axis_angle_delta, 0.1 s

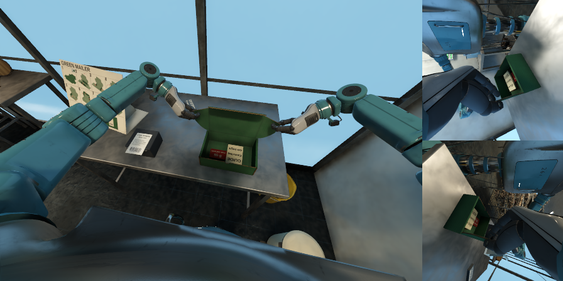R 530 -166 185, 40 64 -65, -86 51 -3, 1, tips 15 33 123, 20 46 124, 4 52 125. L 537 162 185, 39 -65 -66, 87 48 4, 9, tips 15 -27 124, 21 -52 125, 4 -50 125. Base. Head 11 53. Camera 111 14 596, 59 11 -80, 19 -98 0

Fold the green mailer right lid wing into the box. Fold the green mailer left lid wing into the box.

right position: 0.0 0.0 0.1; rotation: 0.18 -0.18 -0.97 0.1; gripper: 0.0; thumb: 0.2 1.6 -0.5; index: 0.0 -1.0 -0.4; middle: 0.1 -0.8 -0.3
left position: 0.0 0.0 0.0; gripper: 0.2; thumb: 0.0 -0.6 -0.1; index: 0.0 0.4 -0.1; middle: 0.0 0.2 -0.1
base: 0.0 0.0 0.0
